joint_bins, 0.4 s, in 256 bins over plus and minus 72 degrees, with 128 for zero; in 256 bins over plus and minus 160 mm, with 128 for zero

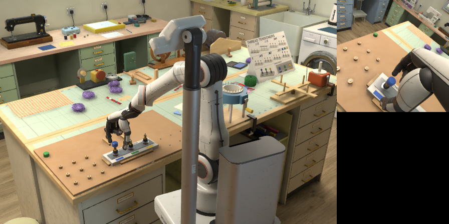R joints -16 0 127 31 25 -47, 529 219 108, -6 11 -99, 88 47 0, 46, tips 23 20 177, 21 113 178, 9 62 105, -14 57 93, -30 56 84. Torso joints 516. Base. Camera -973 645 1042, 81 -37 -45, -41 -91 0

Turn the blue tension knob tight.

129 126 130 128 129 127 87 127 129 128 128 128 128 128 128 128 128 128 128 128 128 128 128 128 128 128
